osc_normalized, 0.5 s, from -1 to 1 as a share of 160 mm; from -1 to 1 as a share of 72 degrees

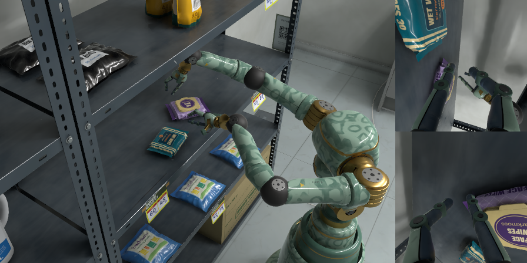R 552 -419 64, 45 -11 -88, -86 22 -47, 15, tips 0 -15 96, 0 11 104. L 513 -210 85, 74 -63 -25, 19 -15 97, 15, tips 0 14 96, 0 -12 104. Camera 705 873 953, -15 -75 -64, -98 19 0

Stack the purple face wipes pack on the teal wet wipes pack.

[-0.010, 0.059, -0.172, 0.000, 0.000, 0.000, 0.66, 0.000, 0.000, 0.000, 0.000, 0.000, 0.000, 0.000, 0.000, 0.000, 0.000, 0.000, 0.000, 0.64, 0.000, 0.000, 0.000, 0.000, 0.000, 0.000]
